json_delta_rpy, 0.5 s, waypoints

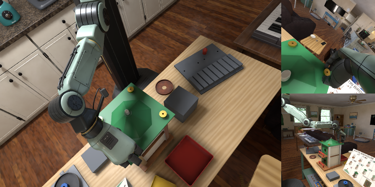R 581 -544 341, 0 1 -100, 100 -3 0, 27, tips 19 33 149, 31 79 150, 8 80 150, -13 49 80. Base. Camera 770 -559 915, -43 31 -85, 78 60 -18

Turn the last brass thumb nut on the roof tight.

{"arm": {"position": {"x": 0.6, "y": 0.5, "z": -0.1}, "rotation": {"roll": 0.2, "pitch": 0.0, "yaw": -23.6}, "grip": 0.05, "thumb": {"thumb_x": 0.9, "thumb_y": 9.5, "thumb_z": -1.6}, "index": {"index_x": -0.3, "index_y": -6.4, "index_z": 0.0}, "middle": {"middle_x": 0.0, "middle_y": -6.9, "middle_z": 0.0}, "ring": {"ring_x": -0.1, "ring_y": 0.5, "ring_z": -0.7}}}
